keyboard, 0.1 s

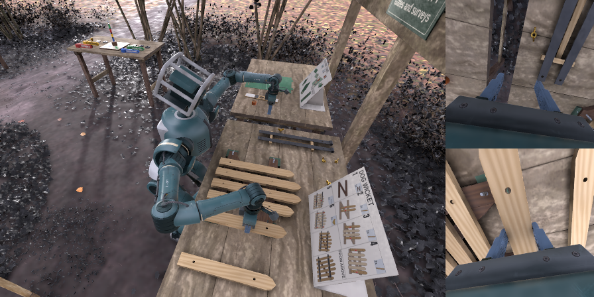R 124 829 439, -1 100 0, -25 0 -97, 49. L 329 780 1226, 0 100 0, -25 0 -97, 64. Base. Camera 922, 1 68 73, 100 -2 0

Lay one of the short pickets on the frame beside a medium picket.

R> d7 f3 w19 x10
